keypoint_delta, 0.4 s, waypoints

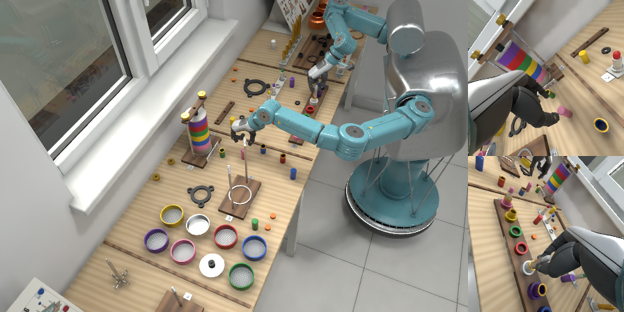R 290 1082 1272, 0 100 0, -98 0 -17, 3, tips 16 33 124, 16 58 126, 7 45 63. L -25 1078 981, 0 100 -1, 94 0 -34, 24, tips 15 -20 124, 16 -74 125, 7 -43 74. Base. Camera 1177, -4 76 64, 100 5 0

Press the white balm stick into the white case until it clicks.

R500510499496499501505499502t502515495i503485494m500499501 L501500500504500498495500501t500500500i500501500m500499499 B500500500
